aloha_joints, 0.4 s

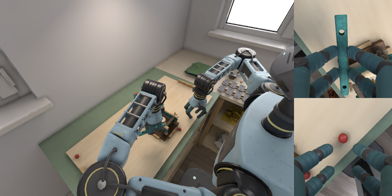R joints 100 62 -99 142 -87 86 39, 305 -170 72, 0 0 -100, -75 -66 0, 26, tips 19 -21 131, 19 21 131, -19 21 131, -19 -21 131. L joints 102 38 -88 114 -78 95 49, 395 93 146, 0 1 -100, 88 -48 0, 8, tips 19 12 131, 19 -13 131, -19 -11 131, -19 14 131. Torso joints 552. Base. Camera 174 390 681, 47 -56 -69, -77 -64 -1
[1.778, 0.657, -1.541, 1.998, -1.363, 1.651, 0.853, 0.07, 0.019, 0.012, 0.131, 0.019, -0.013, 0.131, -0.019, -0.011, 0.131, -0.019, 0.014, 0.131, 1.747, 1.075, -1.733, 2.484, -1.527, 1.503, 0.682, 0.23, 0.019, -0.021, 0.131, 0.019, 0.021, 0.131, -0.019, 0.021, 0.131, -0.019, -0.021, 0.131, 0.552, 0.000, 0.000, 0.000]

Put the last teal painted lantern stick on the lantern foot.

[1.828, 0.320, -1.545, 1.784, -1.317, 1.626, 1.463, 0.00, 0.019, -0.002, 0.125, 0.019, 0.007, 0.121, -0.019, 0.008, 0.121, -0.019, -0.007, 0.122, 1.748, 1.076, -1.732, 2.484, -1.526, 1.502, 0.682, 0.23, 0.019, -0.021, 0.131, 0.019, 0.021, 0.131, -0.019, 0.022, 0.131, -0.019, -0.021, 0.131, 0.552, 0.000, 0.000, 0.000]
